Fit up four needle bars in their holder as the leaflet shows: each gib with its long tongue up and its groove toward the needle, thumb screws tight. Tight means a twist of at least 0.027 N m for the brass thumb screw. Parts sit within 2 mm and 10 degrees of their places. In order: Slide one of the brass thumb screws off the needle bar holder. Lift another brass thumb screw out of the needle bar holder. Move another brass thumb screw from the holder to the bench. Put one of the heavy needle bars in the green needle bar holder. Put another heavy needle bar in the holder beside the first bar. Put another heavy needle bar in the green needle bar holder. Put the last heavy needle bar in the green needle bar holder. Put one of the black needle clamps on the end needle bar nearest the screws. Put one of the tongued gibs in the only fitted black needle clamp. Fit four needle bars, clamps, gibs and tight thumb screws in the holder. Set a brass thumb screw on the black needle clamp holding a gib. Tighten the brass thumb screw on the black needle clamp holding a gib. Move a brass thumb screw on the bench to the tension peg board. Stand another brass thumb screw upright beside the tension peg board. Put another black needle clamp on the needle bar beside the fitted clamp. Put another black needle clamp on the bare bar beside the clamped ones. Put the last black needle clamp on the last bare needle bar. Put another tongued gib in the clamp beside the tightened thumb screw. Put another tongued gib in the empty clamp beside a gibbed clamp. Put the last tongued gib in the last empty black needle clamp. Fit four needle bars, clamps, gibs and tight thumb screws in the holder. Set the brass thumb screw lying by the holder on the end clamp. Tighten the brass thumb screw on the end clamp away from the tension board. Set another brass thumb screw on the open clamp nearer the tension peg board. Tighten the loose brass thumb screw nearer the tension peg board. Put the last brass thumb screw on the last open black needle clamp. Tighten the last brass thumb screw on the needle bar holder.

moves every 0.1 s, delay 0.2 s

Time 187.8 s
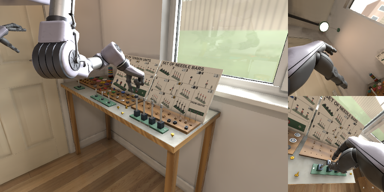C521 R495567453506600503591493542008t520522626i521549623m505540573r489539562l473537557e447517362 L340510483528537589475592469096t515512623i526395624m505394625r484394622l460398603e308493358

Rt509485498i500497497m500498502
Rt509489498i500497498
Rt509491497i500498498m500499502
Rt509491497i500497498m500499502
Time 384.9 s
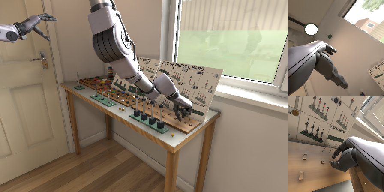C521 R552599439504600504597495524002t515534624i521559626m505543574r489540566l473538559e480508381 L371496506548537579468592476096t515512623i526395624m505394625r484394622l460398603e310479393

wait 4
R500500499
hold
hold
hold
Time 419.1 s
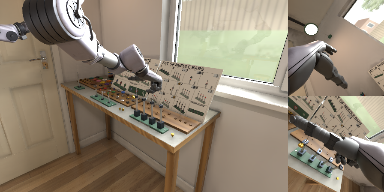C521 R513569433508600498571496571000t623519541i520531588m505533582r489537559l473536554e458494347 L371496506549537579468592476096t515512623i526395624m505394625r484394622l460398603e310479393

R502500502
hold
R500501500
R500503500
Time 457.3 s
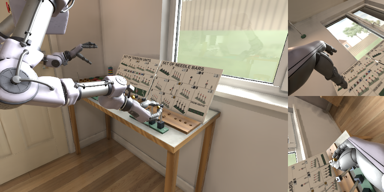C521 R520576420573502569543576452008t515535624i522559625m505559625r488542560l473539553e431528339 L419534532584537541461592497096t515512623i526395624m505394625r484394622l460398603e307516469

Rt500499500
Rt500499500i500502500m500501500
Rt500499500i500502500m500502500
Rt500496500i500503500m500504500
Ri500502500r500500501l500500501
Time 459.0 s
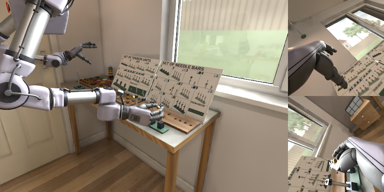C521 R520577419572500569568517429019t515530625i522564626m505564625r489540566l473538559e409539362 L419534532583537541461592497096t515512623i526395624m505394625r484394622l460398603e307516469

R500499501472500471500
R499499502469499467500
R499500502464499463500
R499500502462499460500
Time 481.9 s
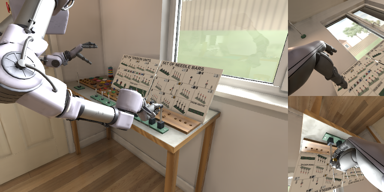C521 R520577419571500570464586536007t515535624i521558625m505557625r489540560l473538555e439520331 L419534532584537541461592497096t515512623i526395624m505394625r484394622l460398603e307516469

R500501500536500537500
R499501501536500536500
R499500501536500537500i500496499r500501499l500501498
R499500501536500537500
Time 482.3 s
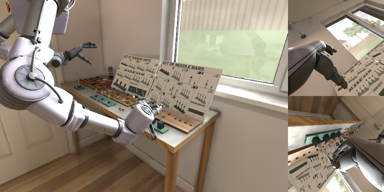C521 R520577419571500571433531567007t515535624i521558625m505557625r488541557l473539553e440527338 L419534532584537541461592497096t515512623i526395624m505394625r484394622l460398603e307516469

R499500501536500537500
R499501502536500537500r500501499l500501499
R499500502536500537500
R499500501535500537500t501509498m500496498
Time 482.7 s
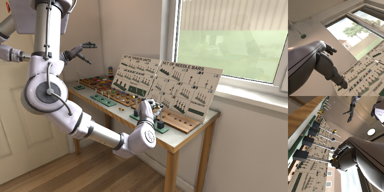C521 R519577420571500571436458564007t515536624i521559625m505558625r488542556l472539551e440538352 L419534532583537541461592497096t515512623i526395624m505394625r484394622l460398603e307516469

R499499501536500537500t501508498
R499499501536501537500i500496499
R499499501536501537500t501507498i500497499
R499500501535500537500m500497499
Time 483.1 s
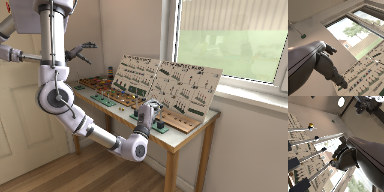C521 R519577420570500571473407526008t515535624i521558625m505558625r488543556l472540551e438546367 L419534532583537541461592497096t515512623i526395624m505394625r484394622l460398603e307516469

R500499500535500536500t500506498i500498499r500500501
R500499500530501532500m500498499l500500501
R499499500522501524500
R500500500518500520500t501507498m500497498r500500501
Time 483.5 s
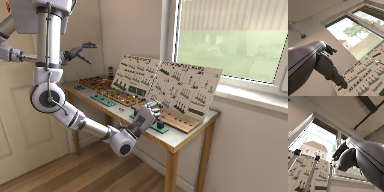C521 R519577420571499571523406476008t515535624i521558625m505558625r488543556l472540551e427548375 L419534532584537541461592497096t515512623i526395624m505394625r484394622l460398603e307516469

R500500499517500518500t502508498i500497499m500495498
R500499500517500519500t503507498
R499499500517500519500
R499500500517500518500t503507498r500500499
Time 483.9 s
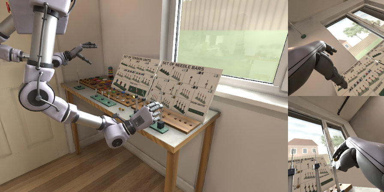C521 R519577420571499571548427451008t514535624i521558625m505559625r488543557l472540552e418547377 L419534532584537541461592497096t515512623i526395624m505394625r484394622l460398603e307516469

R500500499518500518500t502508498l500500499
R500500499517500519500t502507498i500498500
R500500499517500519500t501505498i500500501m500495498
R500500499518501519500t501505499r500500501l500500501
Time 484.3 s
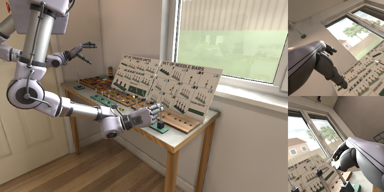C521 R519576420571499571563456436007t515536624i521557624m505559626r488543556l472540551e411544376 L419534532584537541461592497096t515512623i526395624m505394625r484394622l460398603e307516469

R500500499517500519500i500499500
R501499500517500518500i500498499l500499501
R501499499518500518500
R500500500518499519500t502505499i500500499m500497499
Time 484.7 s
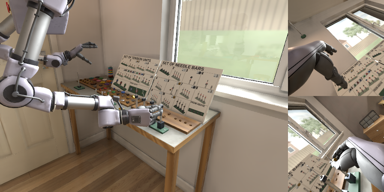C521 R519576420571500570570493429008t515535624i521558625m505559626r488543557l472540552e406541372 L419534532584537541461592497096t515512623i526395624m505394625r484394622l460398603e307516469

R500500500517499519500t502504499i500501500r500499501l500500501
R501500500517499519500r500499502l500500502
R501501501518499519500i500499500r500499502
R501501501518499519500i500499500
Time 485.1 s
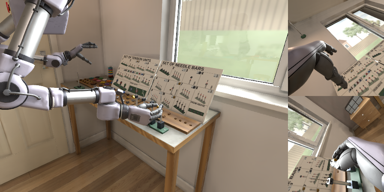C521 R519576420571500570567529432009t516535624i521558625m505559626r488542558l472539552e410537359 L419534532584537541461592497096t515512623i526395624m505394625r484394622l460398603e307516470

R501501500518500519500
R501501500517500519500
R501501500517499518500t500503499r500500501l500499501
R501500500512499513500
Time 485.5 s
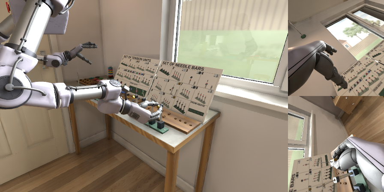C521 R520576420571499570555562444008t516535624i521558625m505559626r488541559l472539554e421532346 L419534532584537541461592497096t515512623i526395624m505394625r484394622l460398603e307516470

R501500499
Rr500500501
R500501500500500500500
Rt501504499
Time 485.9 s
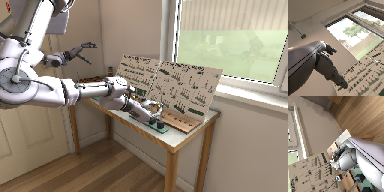C521 R520576420571500570545577454009t515535624i521558625m505559626r488541560l473538555e431528339 L419534532584537541461592497096t515512623i526395624m505394625r484394622l460398603e307516469

hold
Rt501503499m500498499
Rt500501500m500499500
Rt500499500i500501500m500501500
hold
Rt500499500i500502500m500501500
Rt500499500m500502500
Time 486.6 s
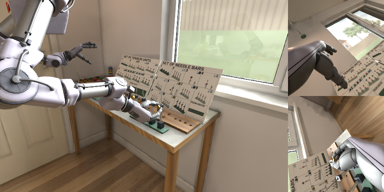C521 R520576420571500570545577454010t515534625i521558625m505559626r488541561l473538555e431528339 L419534532584537541461592497096t515512623i526395624m505394625r484394622l460398603e307516469

Rt500497500i500504500m500504500
Rt500496500m500504500
Rt500497500i500503500r500499503l500499502
Rr500499504l500499503
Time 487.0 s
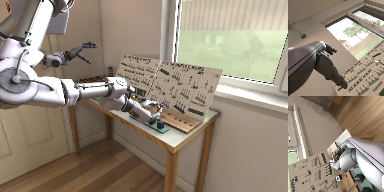C521 R520576420571500570545577454014t515532625i522561625m505562626r488541561l473538555e431528339 L419534532584537541461592497096t515512623i526395624m505394625r484394622l460398603e307516469

Ri500501500m500500499r500499504l500499504
hold
hold
R499500498
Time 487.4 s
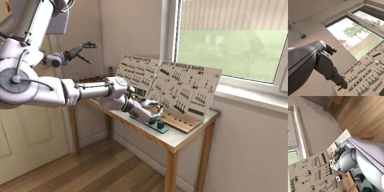C521 R520576420571500570545577454019t515529625i522564625m505564626r489540565l473537558e431528339 L419534532584537541461592497096t515512623i526395624m505394625r484394622l460398603e307516469

R497500496
R494500494
R493499493r500500501
R494496493
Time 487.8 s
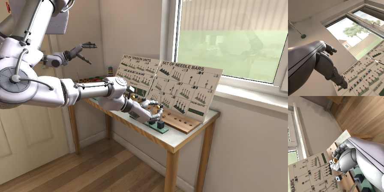C521 R519576419571500570545577454020t515529625i522564625m505564625r489540565l473537559e431527338 L419534532584537541461592497096t515512623i526395624m505394625r484394622l460398603e307516469

R497491493
R500485495
R504482497
R507484501
